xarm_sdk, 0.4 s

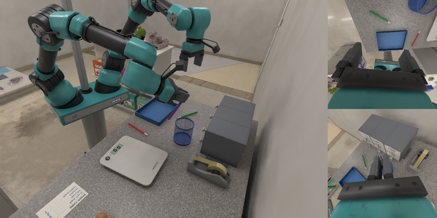R 783 49 1145, 43 78 -46, 86 -51 -5, 8. L 664 233 1182, 0 0 -100, 0 -100 0, 94. Camera 1123 -409 1480, -56 59 -58, 70 71 6
right.set_servo_cartesian([783.4, 49.5, 1144.7, -173.3, -62.1, 53.7])
right.set_gripper_position(71)
left.set_servo_cartesian([664.0, 232.8, 1182.0, 179.9, 0.0, -0.1])
left.set_gripper_position(850)

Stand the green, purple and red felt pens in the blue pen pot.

right.set_servo_cartesian([794.2, 108.4, 1141.3, -179.5, -70.4, 60.8])
right.set_gripper_position(0)
